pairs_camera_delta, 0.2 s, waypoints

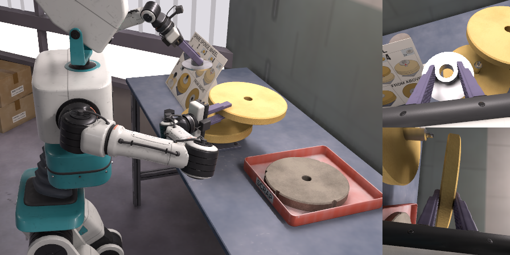R 121 -62 1601, 72 -28 63, 12 -86 -50, 29. L 25 -266 1803, 67 60 44, 16 46 -87, 48. Base. Camera 913, 4 -88 -47

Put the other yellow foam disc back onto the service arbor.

R: position x=-26 y=-13 z=+23 rotation rx=+0.0 ry=-1.9 rz=-2.8 grip=-6 | L: position x=+0 y=-1 z=-1 rotation rx=+0.0 ry=+0.1 rz=-0.1 grip=-12 | base forward=+0 left=+0 turn_left=+0.0
